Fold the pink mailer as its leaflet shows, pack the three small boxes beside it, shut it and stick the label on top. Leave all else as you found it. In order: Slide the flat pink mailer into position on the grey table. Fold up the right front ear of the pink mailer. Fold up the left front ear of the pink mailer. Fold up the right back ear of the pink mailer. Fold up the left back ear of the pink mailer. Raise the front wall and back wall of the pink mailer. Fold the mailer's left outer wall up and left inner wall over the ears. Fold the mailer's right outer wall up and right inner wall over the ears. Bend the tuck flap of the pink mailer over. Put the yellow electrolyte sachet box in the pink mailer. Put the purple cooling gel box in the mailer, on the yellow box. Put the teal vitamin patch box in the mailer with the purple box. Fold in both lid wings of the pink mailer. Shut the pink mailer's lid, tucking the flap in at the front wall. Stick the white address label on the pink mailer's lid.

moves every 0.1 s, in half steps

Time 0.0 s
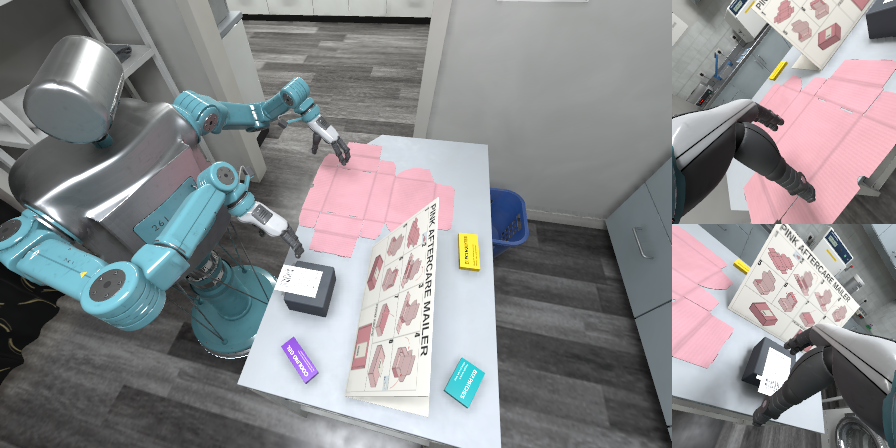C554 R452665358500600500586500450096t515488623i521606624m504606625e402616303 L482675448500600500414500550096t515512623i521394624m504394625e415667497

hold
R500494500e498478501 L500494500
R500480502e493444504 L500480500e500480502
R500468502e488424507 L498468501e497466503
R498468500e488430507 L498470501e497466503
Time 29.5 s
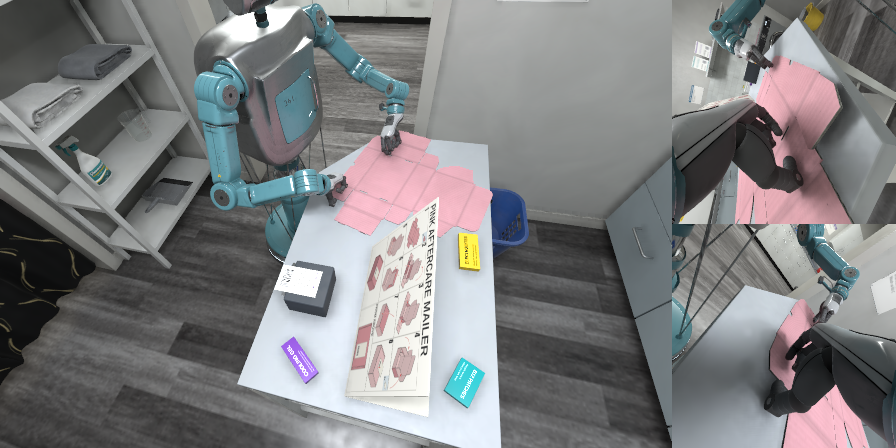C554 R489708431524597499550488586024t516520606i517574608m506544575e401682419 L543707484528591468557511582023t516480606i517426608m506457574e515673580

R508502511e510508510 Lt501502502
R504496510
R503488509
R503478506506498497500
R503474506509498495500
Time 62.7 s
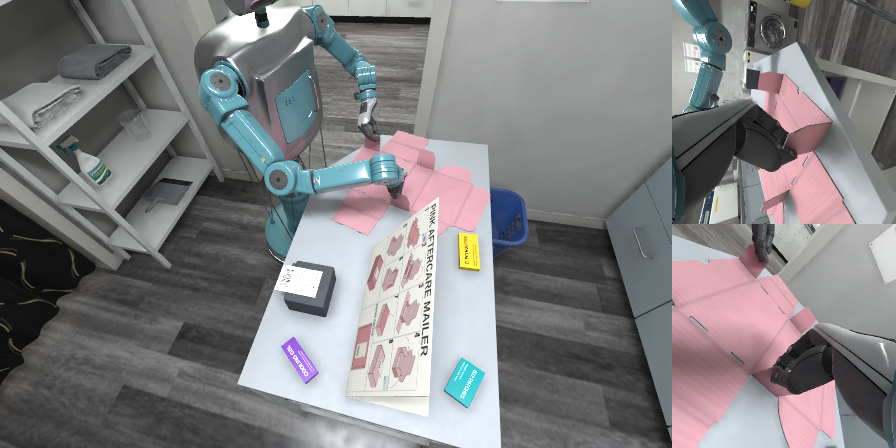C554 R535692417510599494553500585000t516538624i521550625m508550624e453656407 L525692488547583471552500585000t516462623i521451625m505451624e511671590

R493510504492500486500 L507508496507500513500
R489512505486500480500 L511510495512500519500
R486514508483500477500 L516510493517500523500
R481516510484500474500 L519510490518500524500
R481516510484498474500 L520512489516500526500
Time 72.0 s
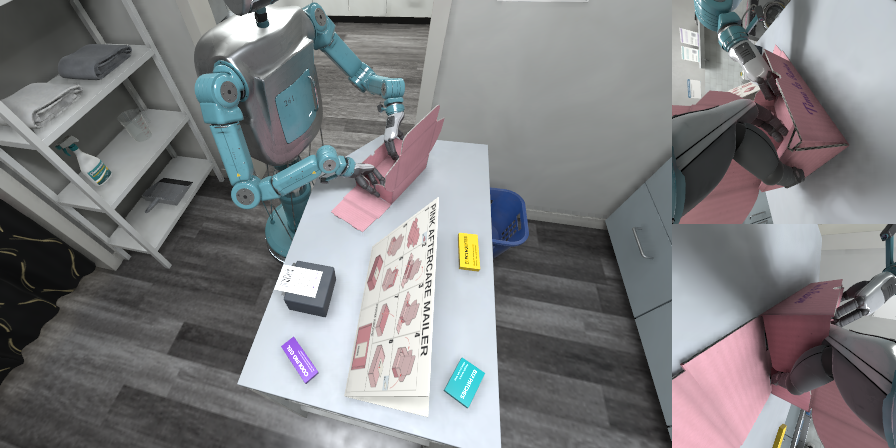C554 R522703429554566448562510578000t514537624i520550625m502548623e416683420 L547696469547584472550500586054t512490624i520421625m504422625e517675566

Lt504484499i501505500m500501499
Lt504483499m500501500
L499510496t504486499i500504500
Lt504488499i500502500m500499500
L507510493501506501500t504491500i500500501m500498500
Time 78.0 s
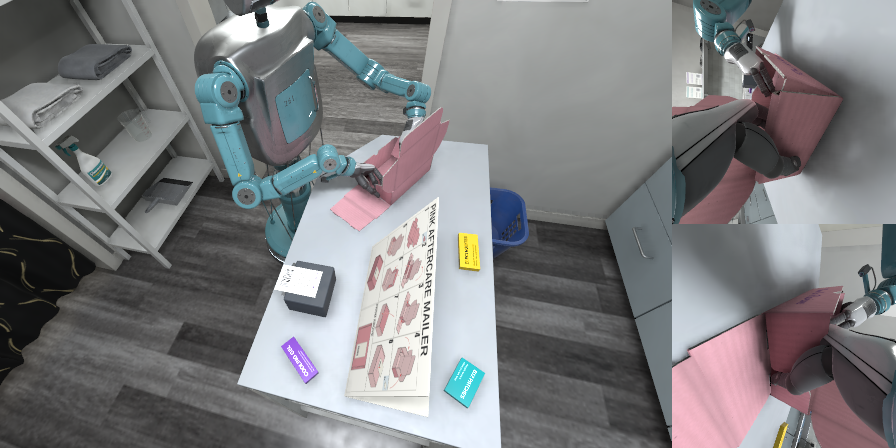C554 R522703429552567447563511577000t514537624i520550625m502547623e416683421 L560698463539582459572500569043t515474624i522413626m504418625e526668558

L509502492503500503500t500487497i499510500m500506500
L511502492503500503500t500489498i499508500m500505500
Lt500491498i499507500m500504500
hold
Lt499492498
Li499507500
Lt499489497i499509499m500505499
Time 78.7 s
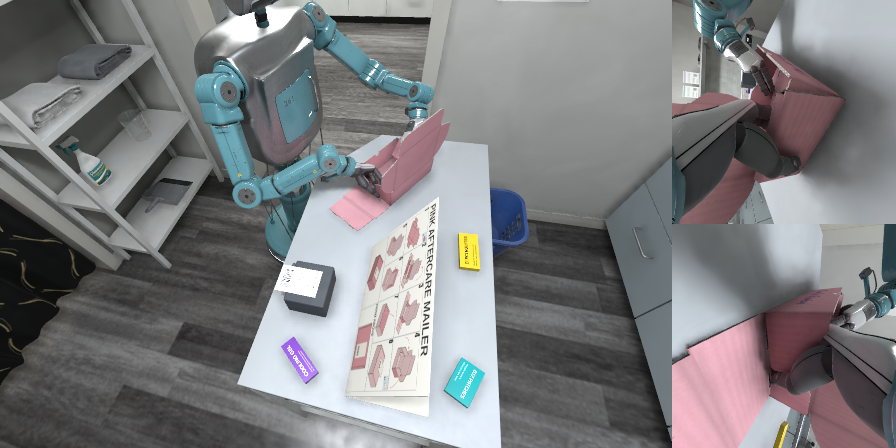C554 R522703429552567447564511576000t514537624i520550625m503547623e417683421 L560698462537584460573500569044t515475624i523413626m504417625e527667555

L509504495501500501500t500477493i498517498m500509498
L510508493503502503500t502468487i498525497m501513497
L509508492t502468487
L509508492504502501500t503468488i498525497m501514498
L507510493
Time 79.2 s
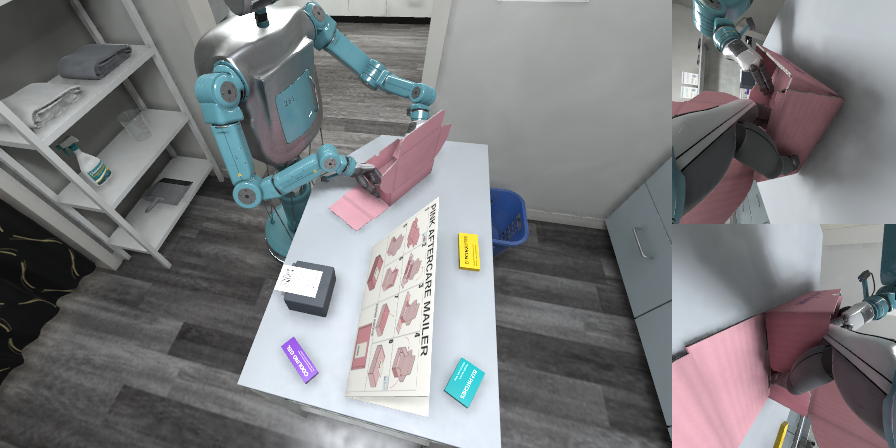C554 R523703429551567446564511576000t515537624i520550625m503547623e417683421 L561699461535585461574500567041t515472623i523414626m504418625e528666553

L509514497
L508516500503500503500t502468487
L511520500
L513520502
L513518502t505469488
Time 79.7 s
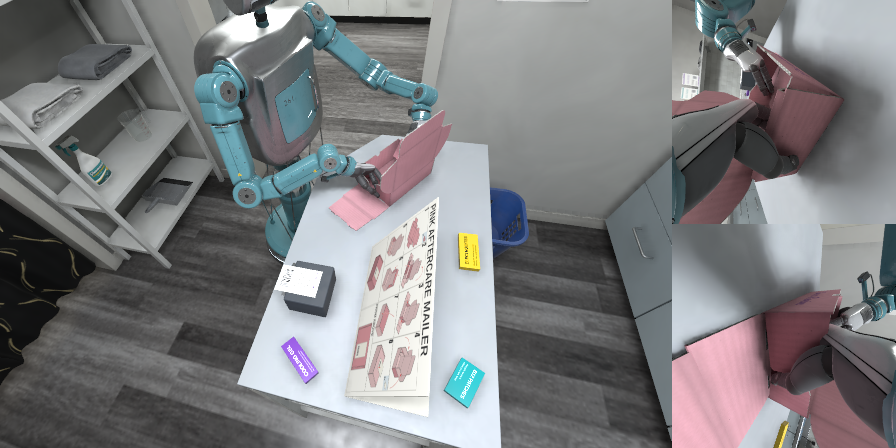C554 R522703429551567446564512576000t515537624i520550625m503547623e417683421 L561699461533586461575501566041t514472623i523414626m503418625e528666552

L514516503503498497500
hold
L515514505
L517512506501498499500
L518512507
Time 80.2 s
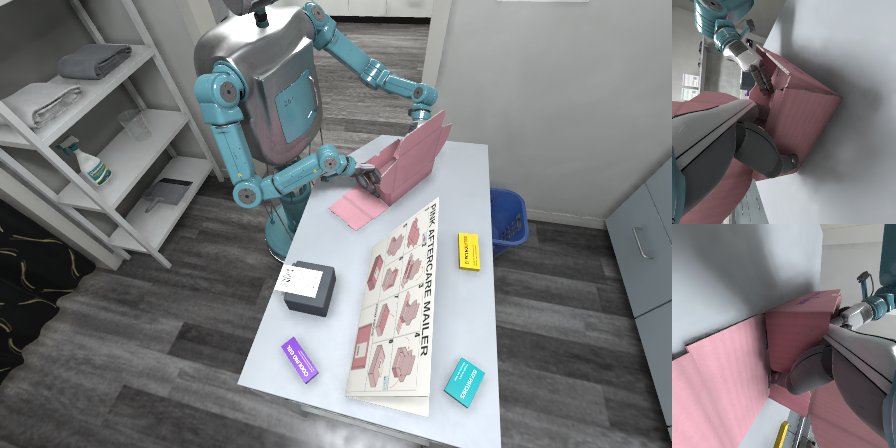C554 R522703429551567446564511576000t515537624i520550625m503547623e417683421 L561699461534585460575501566040t515470623i523413626m503416625e528666553

L518510507500498497500
L518510507500498494500
L518508507499496493500
L517508509496496493500t504473489i497528497m501517497
L518508510495496491500
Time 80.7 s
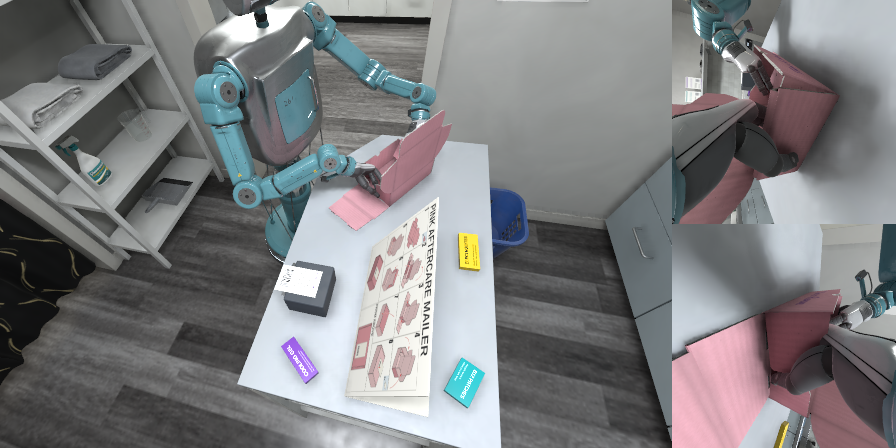C554 R522703429551567446564511576000t515537624i520550625m503547623e417683421 L562699462537582457575501566040t515468623i523411626m504415625e527667555

hold
hold
hold
L517502506501498499500
L514500503
L511496503500498500500
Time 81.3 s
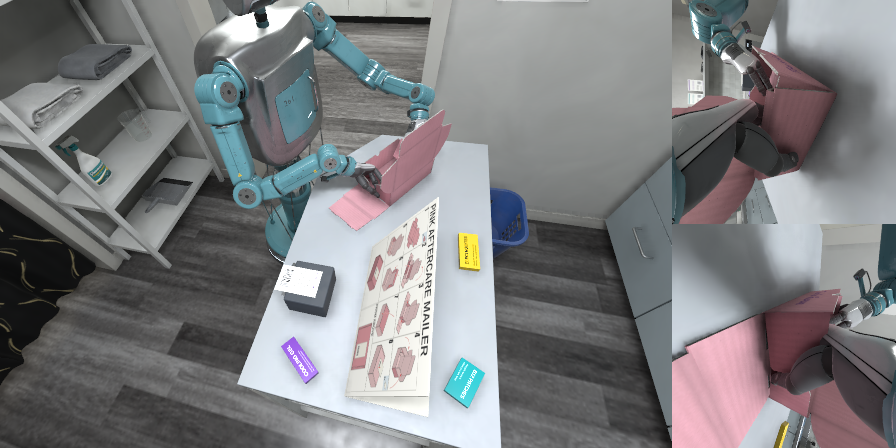C554 R522703429551567447564511576000t515537624i520550625m503547623e417683421 L562699462538581455575501566040t515468623i523411626m504415625e526668556

L510494502
L510494502
L510498502499500499500
hold
hold
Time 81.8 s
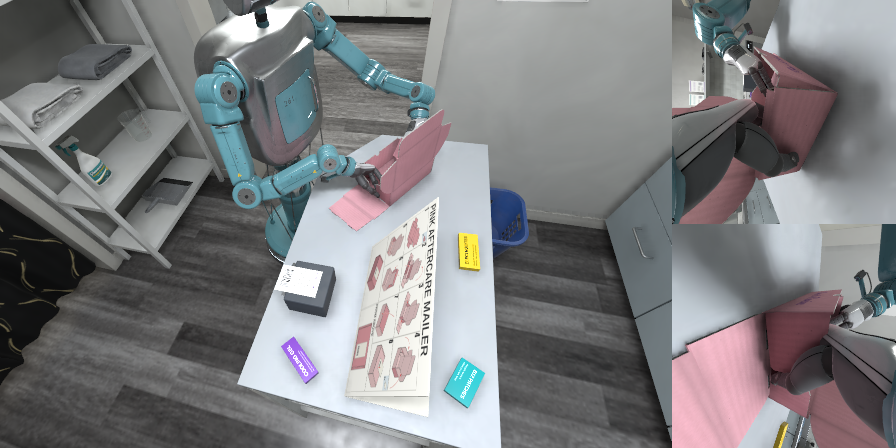C554 R522703429552567447564511576000t515537624i520550625m503547623e417683421 L562698462538581455576501565040t516468623i523411626m504416625e527667556

hold
L510500502t501486496i499515500m500508499
L508498500t500499500i500500501m500500501
L507498499t500500499i499500500m500499500
L507500499500500500500t500499500i500501500m500501500
L506500497t499504501i498499499m501502499
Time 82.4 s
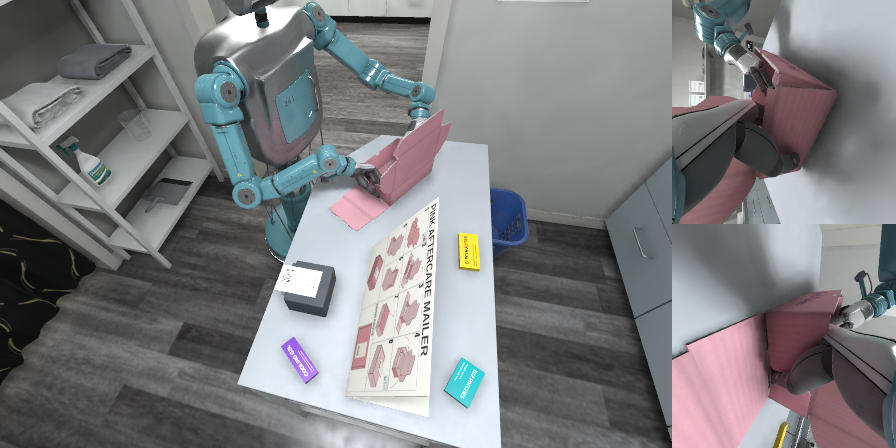C554 R522703429552567447564511576000t515537624i520550625m503547623e416683421 L562698462538581454576501565044t516470623i523407626m503415626e527667556

L503500497t499498500i498503500m501504499
L501500496501500501500t500490498i498508501m501506499
L502502493504500501500t501484495i499512501m500506499
L502502493504498501500t501486496i500509501
L499502490503498503500t500489497i500505500
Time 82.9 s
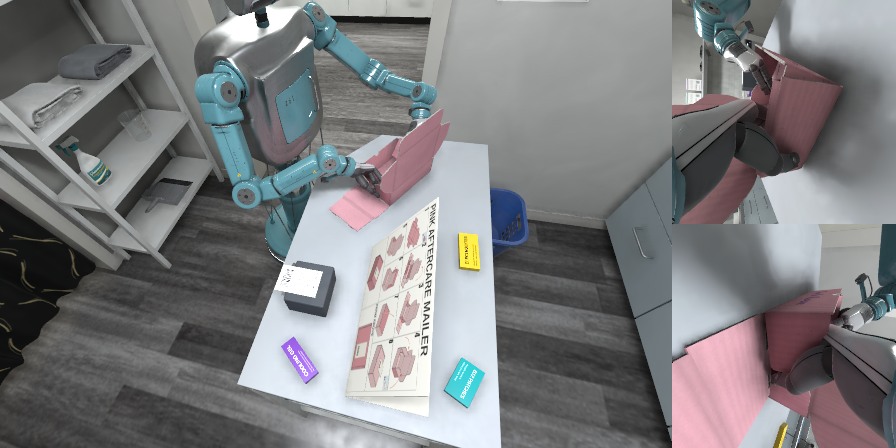C554 R522703429553567447563511577000t515537624i520550625m503547623e416683421 L562698461537582457576500566039t516469623i521411626m504419625e527666554

L497502489503500503500t500492498i500503500m500502500
L499502487504500501500t500494498i500501500m500501500
Lt500495499i500499500m500499501
L499502493501500501500t499496499
Lt499496500i500499500
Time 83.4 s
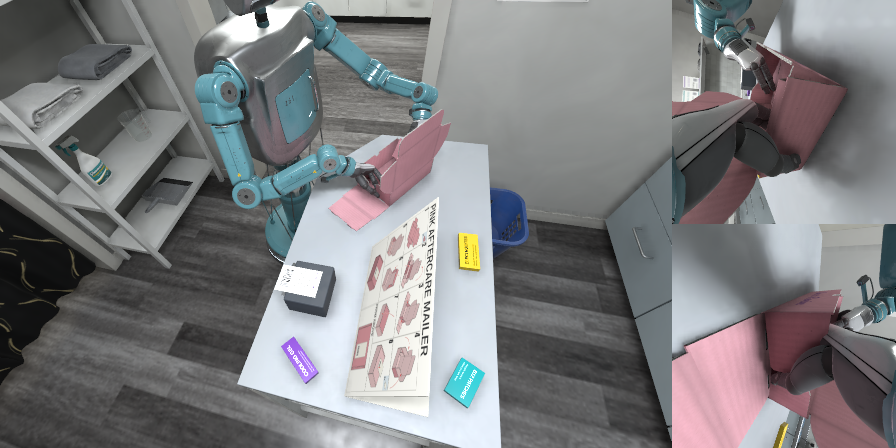C554 R522703429552567447563511576000t515537624i520550625m503547623e416683421 L562698460536584459575500566043t517472624i522410626m504418625e528666552

Lt499496499
L499504496t499490498i501502501m500501500
L497506497501500501500t500479493i500511500m500505499
L494508497503500503500t502468486i500520499m500510498
L493510496503500503500t503466485i499521499m500511498
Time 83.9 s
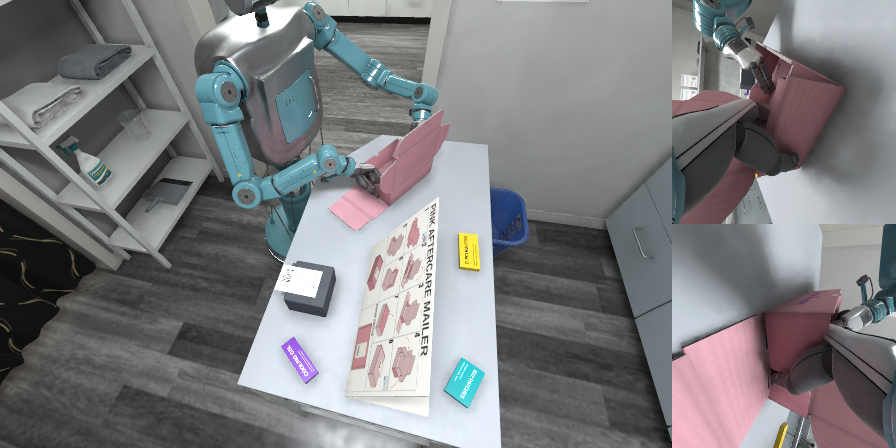C554 R522703429552567447563511577000t515537624i520550625m503547623e416683421 L562699460535585460575500566036t516468623i522415626m504420625e528666552

L492510494503500503500t504467485i499519498m500511498
L494512494503500503500t504467485
L496514496503500503500i500517498
L496518496503500503500
L497520497
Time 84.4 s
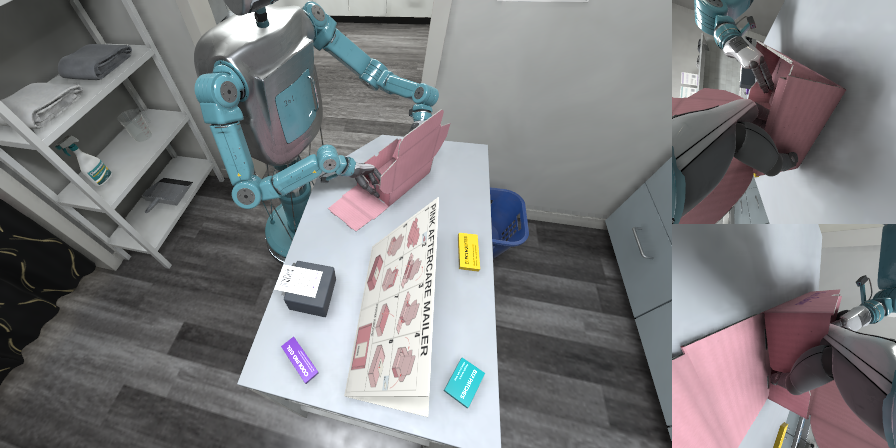C554 R522703429552567447563511577000t515537624i520550625m503547623e416683421 L562699460534585461574501567034t514467623i522416626m503421625e528665551

L499520499504502501500
L500520500
L500518500503502500500t505470486i499519497m501512497
L501516501501500499500
L501516501
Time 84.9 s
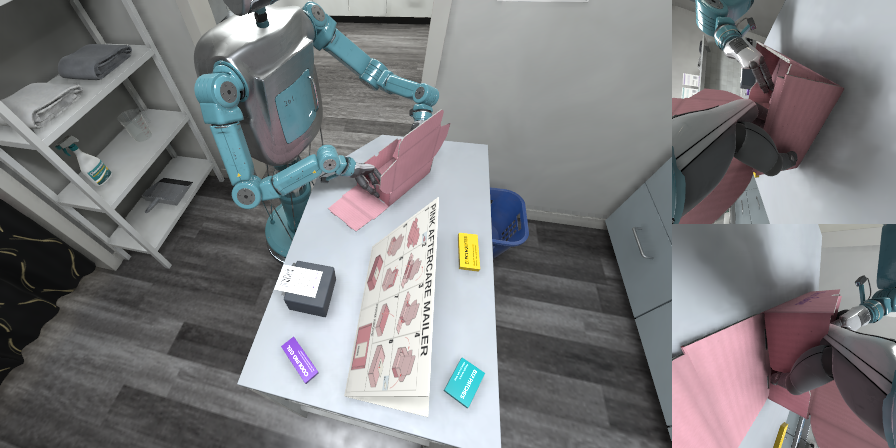C554 R522703429552567447563511577000t515537624i520550625m503547623e416683421 L562699461534585460575501567033t514466622i521416626m503420625e528665552

L503514503501500499500
L506512503
L507512504501500499500
L506510506501500496500t504472488i500521498
L506510506499500493500
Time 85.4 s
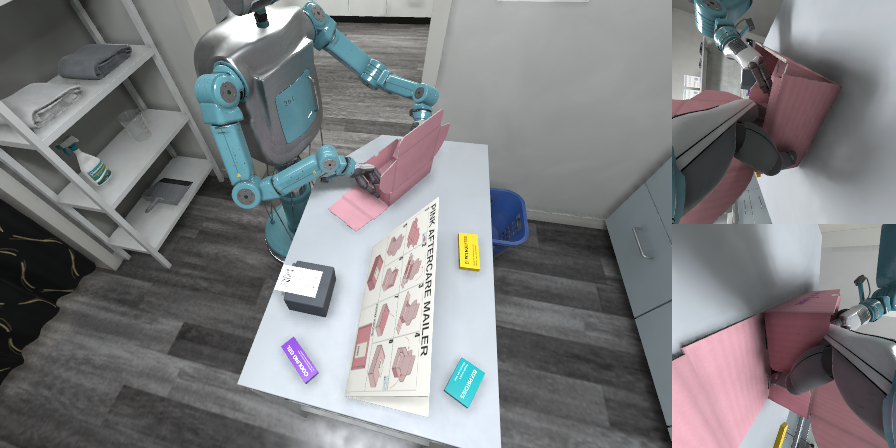C554 R522703429552567447563511577000t515537624i520550625m503547623e416683421 L563699461535584459575501566033t515465622i521414625m503419625e528666553

L506510506496500493500
L506508506495498491500
L506508506497498494500
hold
hold
L507504502501500499500
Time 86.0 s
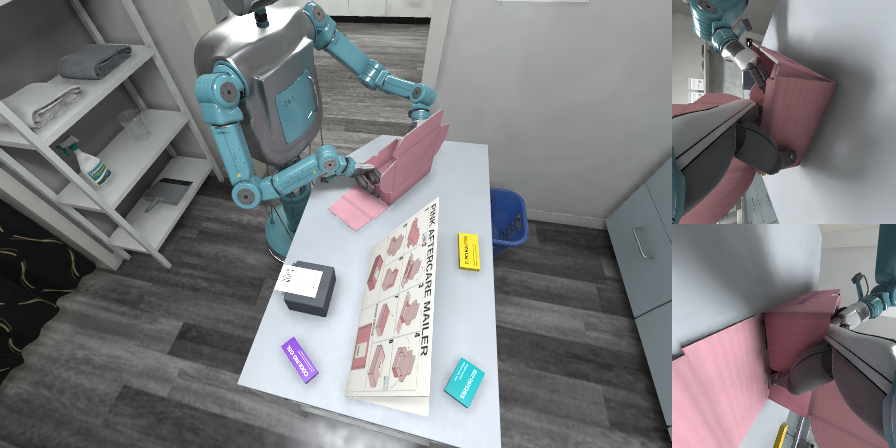C554 R522703429553567448563511577000t515537624i520550625m503547623e416683421 L563699461538581455575501566032t515464622i521414626m503419625e527667555

L507500502
L508496500500500500500
L508494500
hold
Lt502475488i499523497m501515496
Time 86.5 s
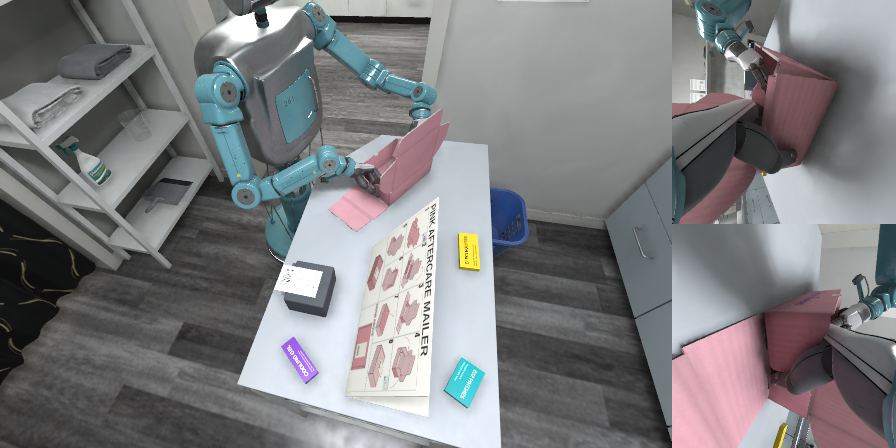C554 R522703429553567448563510577000t515537624i520550625m503547623e416683421 L563698461537581455576502566031t516463622i522414626m504419625e527667555

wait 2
L507498502
L507496502
L508496500500500500500
L508496500t500476489i499522498
hold
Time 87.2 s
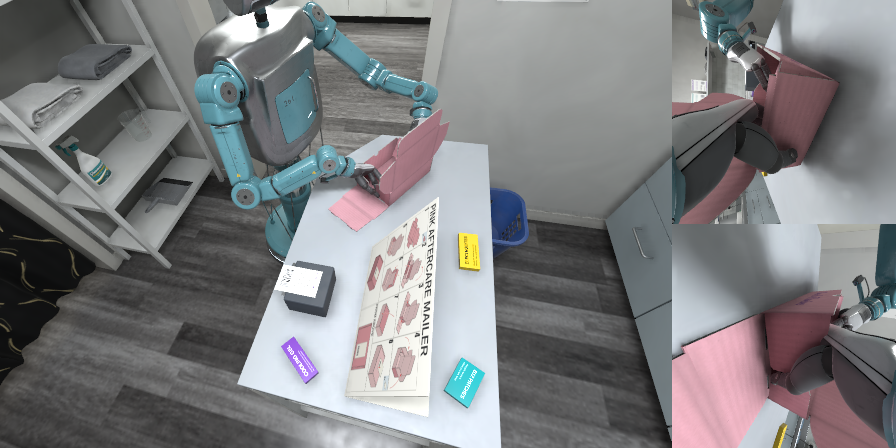C554 R522703429553567448563510577000t515537624i520550625m503547623e416683421 L563697461536581454576503565031t517463622i521415626m504420625e527667554

hold
hold
L508498500
L508496500
L508494500499500499500
hold
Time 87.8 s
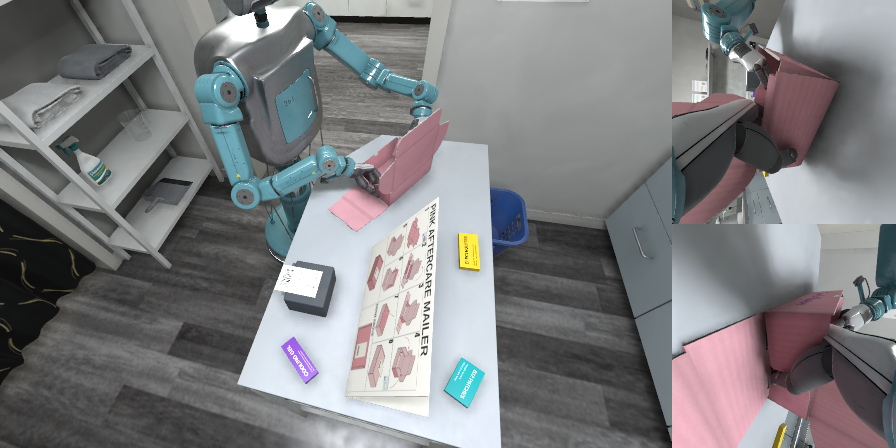C554 R522703429554566448562510577000t515537624i520550625m503547623e416683420 L563696461536581454576503565030t517463622i521415626m504420625e527666554

hold
L508498500
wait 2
Lt498477489i500522498
hold
L507500502500498500500
L497502508500492500500
L486506517500486500500
L477508522501482499500
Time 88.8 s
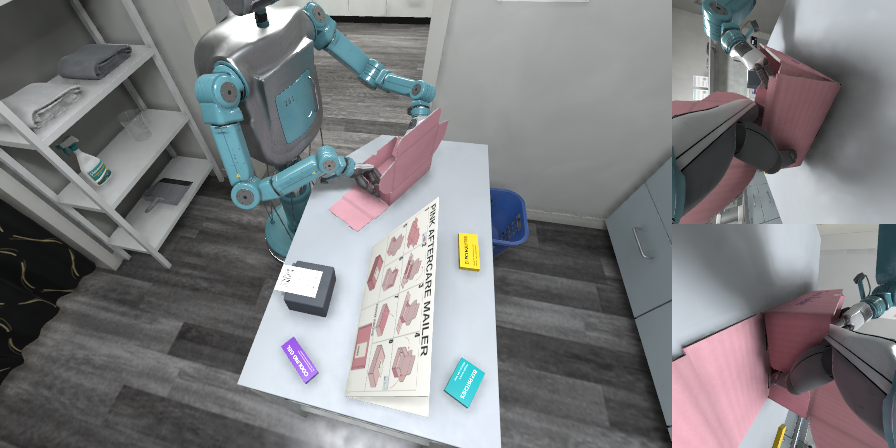C554 R522703429554566448562510578000t515537624i520551625m503547623e416683420 L562697462537581455574504568030t515463622i521416626m504421625e526668558

L474508522501482499500t499475488i500520498m500512497
L474508522501482499500
L473508521500482500500
L474506519501482499500
L476506518501484499500
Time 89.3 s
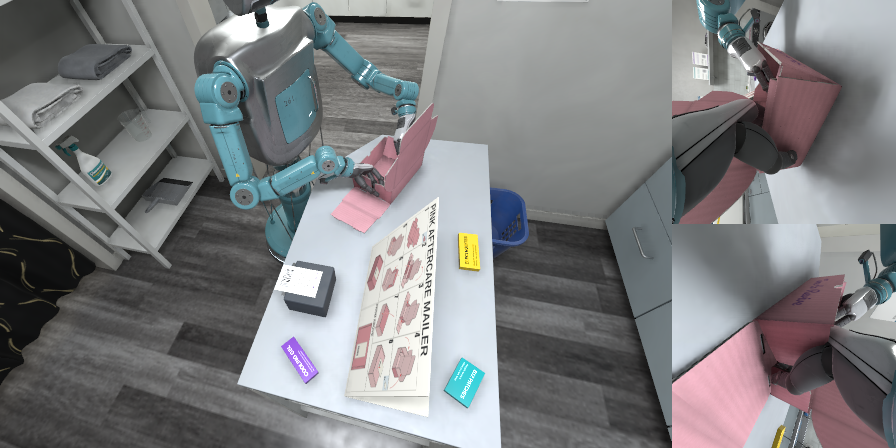C554 R522703430555566449561510578000t514537624i520550625m502548623e415683420 L555698469545581462559504580030t515465623i521417626m503422625e520673567

L484504510501490499500
hold
hold
hold
hold
L500498500t499486495i500509500m501506499
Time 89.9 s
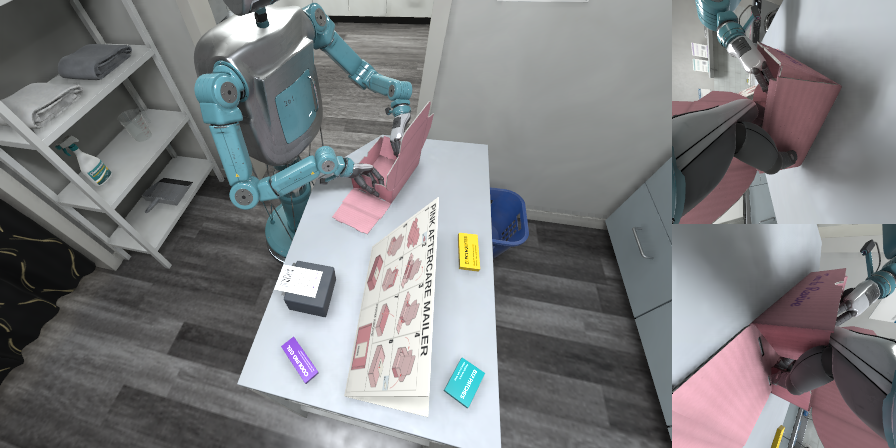C554 R522703430556565449561510578000t514537624i520550625m502548623e414683420 L553699471547581464555505583030t515465623i521417626m503422625e518674569

L500492500t500501500i500501500m500501500
L501488499i500499500m500499500
L501486499t500501500i500499500m500498500
L503486500t500501500i500498500m500497500
L504484501t500502500i500498500m500496500
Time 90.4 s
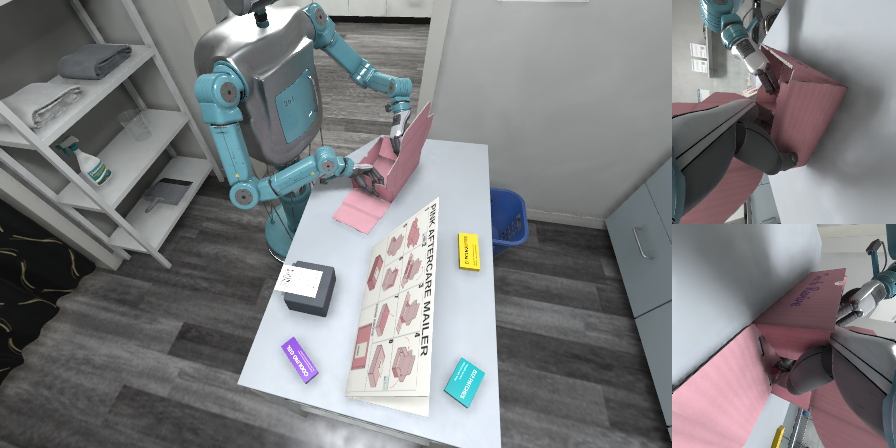C554 R522703430556565449561510578000t514537624i520550625m502548623e414683420 L553696471547581465556504583035t515468623i521414626m503420625e519673569

L508468509t500512500i500494499m500495500e507492502
L512452516499502501500t500518500i500494499m500497500
L514448526493506501500t500516501i500494499m501500500
L513452534487510498500m501503501
L511454537484514498500i500498500
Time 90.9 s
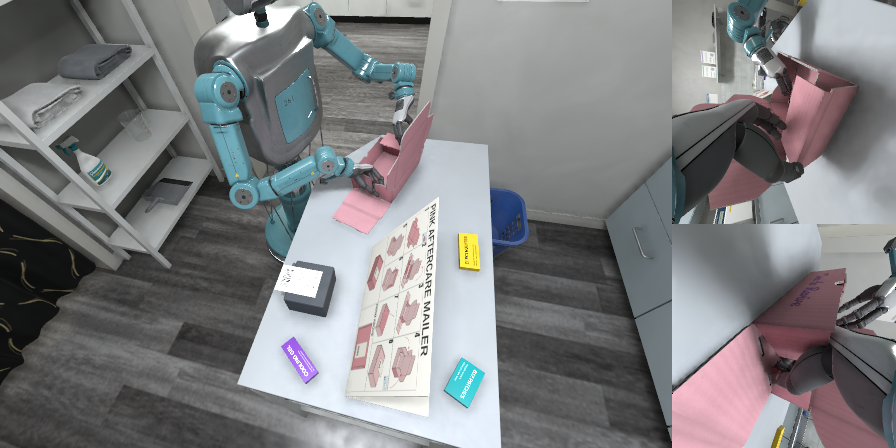C554 R522703430556565449561510578000t514537624i520550625m502548623e414683420 L555684476546579459559508580058t515485624i521406625m504418625e521669574

L509452536483514500500i500501500
L511452534484514501500i500502500m500501500
L512458533484512501500i500504500
L508474520t501501500i500504500
L506492506497502500500i500505500
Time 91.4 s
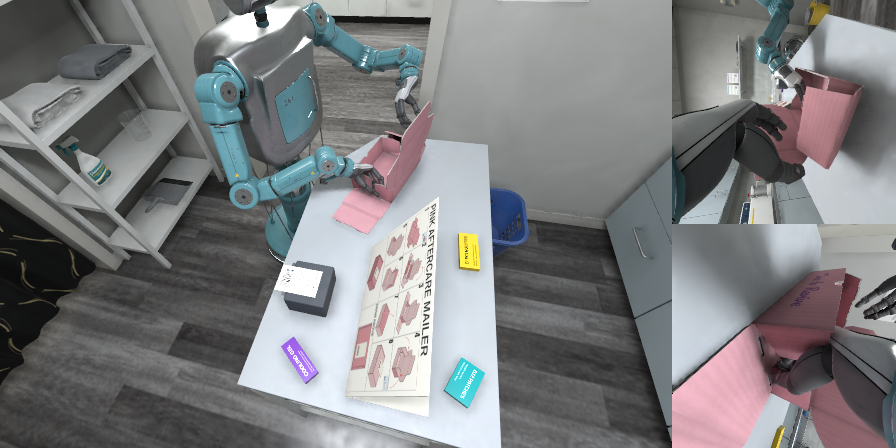C554 R522703430556565449561510578000t514537624i520550625m502548623e414683420 L557672485541572444567518572057t515486624i521409625m504420625e522665583

Li500505500
Li500505500
L493502496501500501500t500498500m500503500
L451500486513502507500t500492500i500507500m500509500
L406498477527504516500t500490500i500512500m500505500e513498476
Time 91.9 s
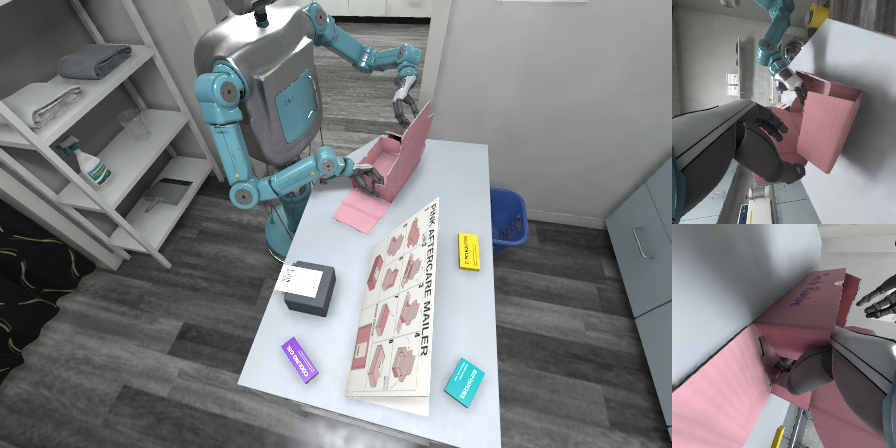C554 R522703430556565449561510578000t514537624i520550625m502548623e414683420 L552672484539575446568517572051t515485624i521416625m504423625e522665583

Re498506510 L387486472535504519500t500491500i500512500m500505500e525494454
L387482472538504522500t500497500i500511500m500504500
L390502472539504523500t500498500i500505500
L397530474539504523500i500501500m500501500
L423568480534504520500t500490498i500505499m500503499
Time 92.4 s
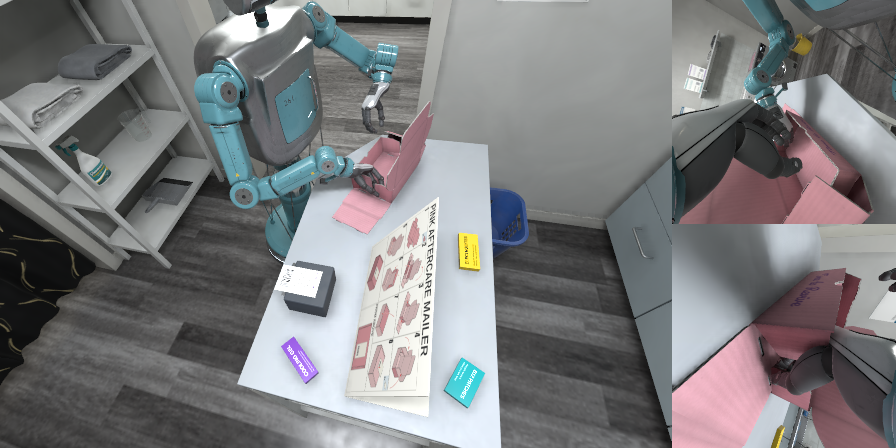C554 R522703430556565449561510578000t514537624i520550625m502548623e414683421 L522673478521594474568505573033t515477624i521429625m504429625e528664566

L452596485525504515500t500499500i500501500m500501500
L480594485515502510500t500493498i500506499m500504499
L502574484508502506500t500504501i500498501m500499500
L517542483m500499500
L524518482501500501500i500497501
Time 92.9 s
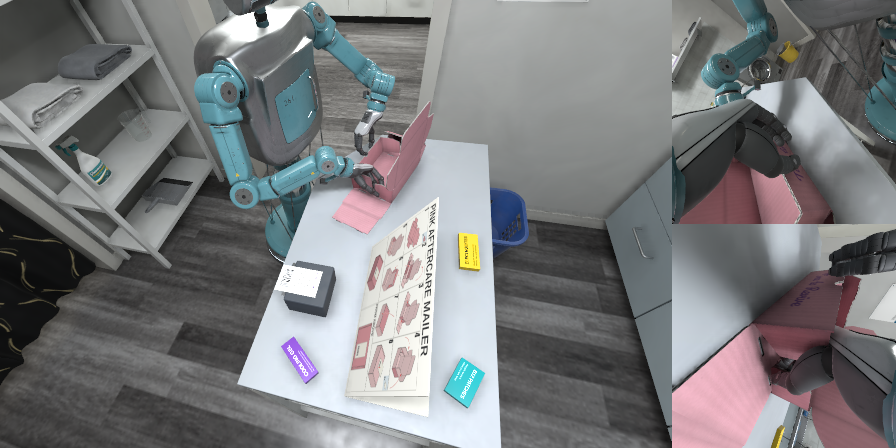C554 R522703430556565449561510578000t514537624i520550625m502548623e414683421 L516693475513598488570500572026t515473624i521432625m504431625e524670562

R499522496499502501500 L523504483
R499522496497502500500 L517500489t499501500
R497522497494500497500 L511500492
R496522499493500493500 L506500494m499499501
R497522500493500493500 L494498503t499501500
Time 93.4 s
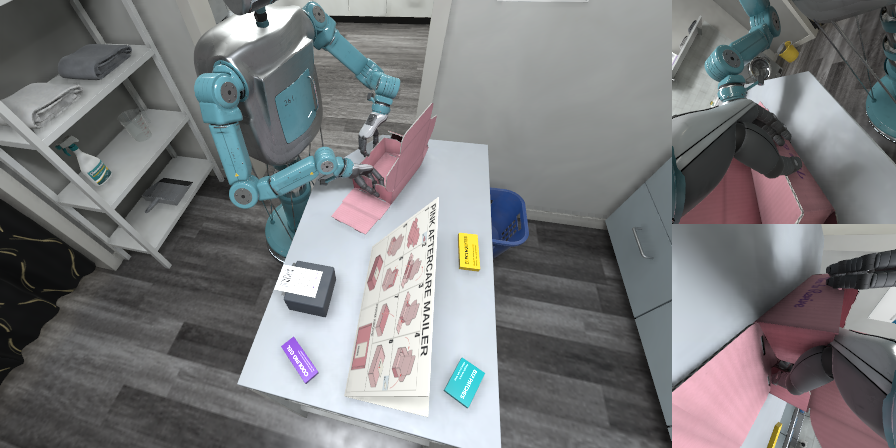C554 R522703429557562446562509578000t514537624i520550625m502548623e413684422 L519694473512599488570500572030t516476624i521430626m505431625e525669559

R497524500493498493500 L484492512
L480478528
L482464542
L499444554
L512434555e516476537
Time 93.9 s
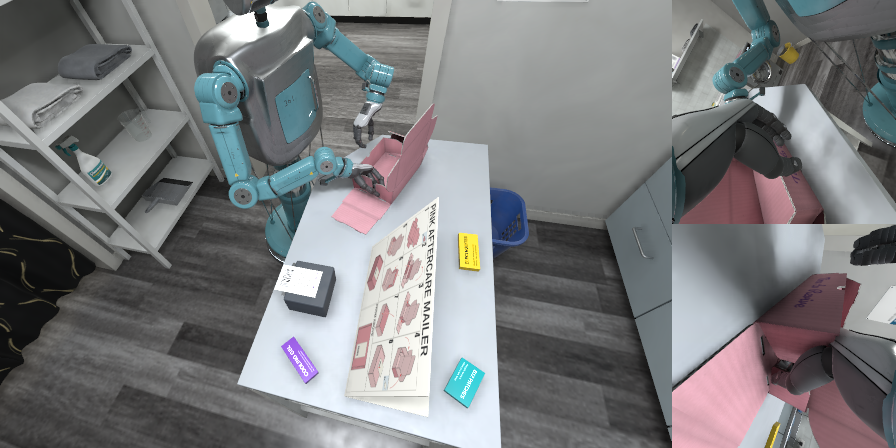C554 R522703430558561446562509578000t514537624i520550625m502548624e413684422 L515688480513598488569500572031t515477624i521430626m504430626e526667567

L512456536e511484520
L505486511
hold
L503500497
hold
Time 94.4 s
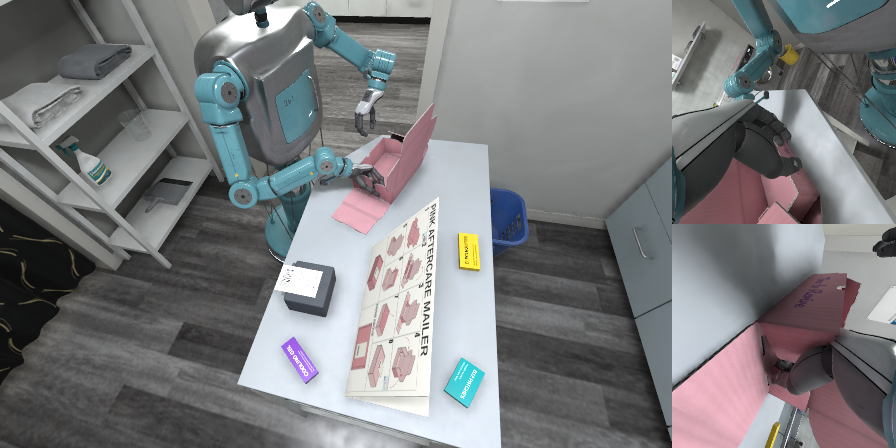C554 R522703430558562446562510578000t514538624i520550625m502548624e413684422 L517680486513598488569500572032t515477624i521430626m504430626e527665569

hold
L544478502483500500500t500505500i500495500m500495500
L588460507467500501500t500510500i500490500m500490500
L612466509463500499500
L614482506463500499500
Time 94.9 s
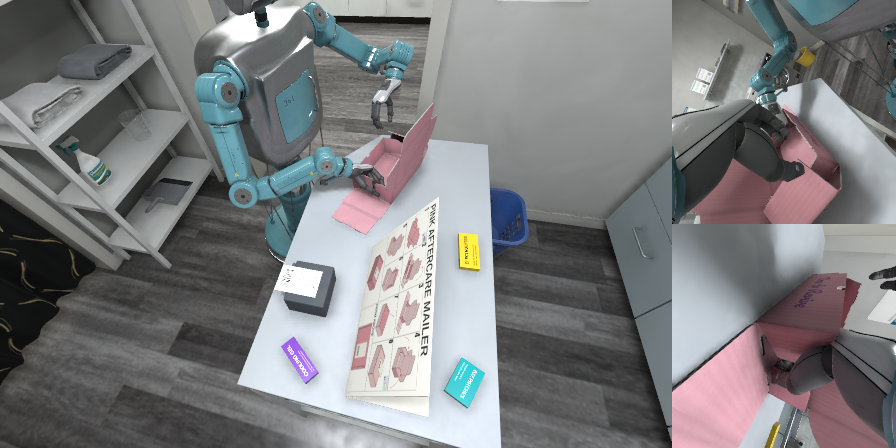C554 R522703430558562446562510578000t514538624i520550625m502548624e413684422 L535673487513593467570516570049t515485625i521421626m504421626e527662576

L617494507465500498500
L614508506465500498500
L598528503466502499500
L574546496469502499500
L536552482477504502500
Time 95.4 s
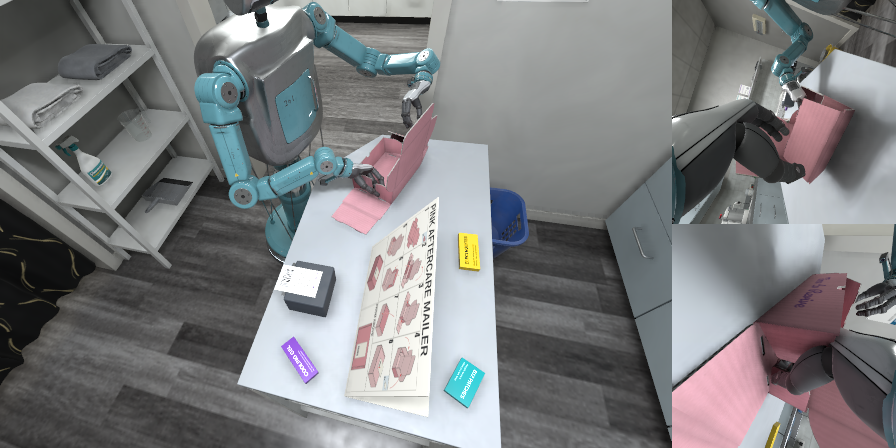C554 R522703430558562446562510578000t514537624i520550625m502548624e413684422 L560679486511579439570537561051t515487624i521420626m504420626e525665575

L502548470486506505500
L482536461490506507500
L477526459491506505500
L473520457493504501500
L471516456494502500500i500499500
